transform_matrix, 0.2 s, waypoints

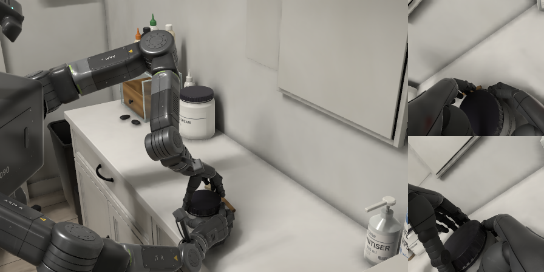R 501 200 48, -46 87 -20, 87 48 9, 96, tips 13 -13 122, 23 100 126, 4 98 126, -13 97 122, -28 104 102. L 495 199 85, 0 0 -100, -57 -82 0, 96, tips 5 4 124, 25 -109 123, 6 -107 125, -14 -109 120, -28 -99 105. Camera 780 -892 811, -22 87 -43, 97 24 -1
right matrix: -0.177 0.870 -0.460 0.501 0.133 0.484 0.865 0.200 0.975 0.092 -0.201 0.048; gripper: 0.096; thumb: 0.013 -0.013 0.122; index: 0.023 0.100 0.126; middle: 0.004 0.098 0.126; ring: -0.013 0.097 0.122; little: -0.028 0.104 0.102
left matrix: 0.821 -0.571 -0.002 0.495 -0.571 -0.821 -0.002 0.199 0.000 0.003 -1.000 0.085; gripper: 0.096; thumb: 0.005 0.004 0.124; index: 0.025 -0.109 0.123; middle: 0.006 -0.107 0.125; ring: -0.014 -0.109 0.120; little: -0.028 -0.099 0.105

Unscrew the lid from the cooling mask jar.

right matrix: -0.187 0.868 -0.460 0.502 0.122 0.486 0.866 0.198 0.975 0.105 -0.197 0.046; gripper: 0.082; thumb: 0.010 0.047 0.120; index: 0.019 0.074 0.129; middle: 0.007 0.084 0.126; ring: -0.012 0.094 0.122
left matrix: 0.618 -0.786 0.004 0.495 -0.786 -0.618 0.003 0.201 0.000 -0.005 -1.000 0.085; gripper: 0.090; thumb: 0.015 0.007 0.125; index: 0.021 -0.096 0.125; middle: 0.004 -0.096 0.126; ring: -0.013 -0.098 0.122; little: -0.028 -0.097 0.106
